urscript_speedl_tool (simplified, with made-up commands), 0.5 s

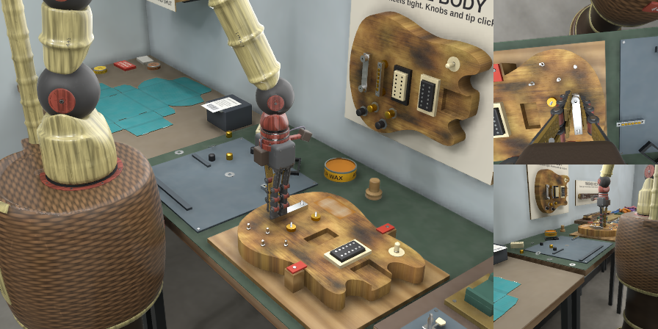R 49 779 1235, 0 100 1, -54 -1 84, 16. Base. Camera 1695, -1 47 88, 100 2 0

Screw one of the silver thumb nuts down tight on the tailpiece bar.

speedl(in_tool([0.000, 0.001, 0.000, -0.02, 0.00, 0.04]), a=5)
rq_move(203)
set_base([0.000, 0.000, 0.000])
